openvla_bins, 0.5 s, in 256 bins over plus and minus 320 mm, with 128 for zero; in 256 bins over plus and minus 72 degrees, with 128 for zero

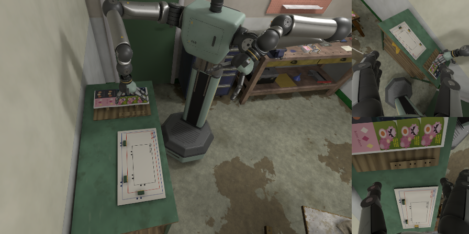R -269 -98 1130, -7 62 78, 98 -11 18, 126, tips 0 -75 145, 23 101 131, 0 74 147, -23 103 129. L 194 -141 819, -68 65 34, -69 -73 3, 126, tips 0 76 145, 23 -74 147, 0 -74 147, -23 -74 147. Base. Camera 1848, 10 -61 -78

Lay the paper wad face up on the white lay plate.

128 128 128 128 128 128 255 128 128 128 128 128 128 128 128 128 128 128 128 128 128 128 128 128 128 255 128 128 128 128 128 128 128 128 128 128 128 128 103 103 129
